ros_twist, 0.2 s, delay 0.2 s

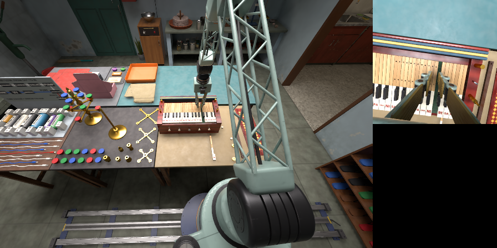R 783 -143 174, 0 0 -100, -26 -96 0, 22. Base. Camera 50 189 1000, 56 -17 -81, -28 -96 0

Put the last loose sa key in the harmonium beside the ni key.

twist: {linear: {x: -0.061, y: -0.004, z: 0.055}, angular: {x: 0.00, y: 0.00, z: 0.00}}
gripper: {position: 0.022}
cmd_vel: {linear: {x: 0.000, y: 0.000}, angular: {z: 0.00}}
